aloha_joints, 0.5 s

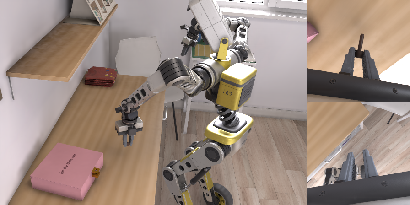R joints 125 66 -108 126 -85 83 -124, 394 -248 250, 30 2 -95, 6 -100 0, 18. L joints 23 129 -67 130 101 -37 -22, 192 468 91, 6 -1 -100, -44 -90 -2, 17. Torso joints 340. Base. Camera -556 1300 1002, 51 -68 -53, -78 -63 6
[0.398, 2.254, -1.168, 2.266, 1.765, -0.650, -0.378, 0.15, 2.173, 1.157, -1.881, 2.207, -1.484, 1.455, -2.170, 0.17, 0.340, 0.000, 0.000, 0.000]

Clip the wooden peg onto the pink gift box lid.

[0.268, 2.207, -0.916, 2.113, 1.756, -0.980, -0.511, 0.11, 2.173, 1.158, -1.881, 2.207, -1.484, 1.454, -2.170, 0.17, 0.340, 0.000, 0.000, 0.000]
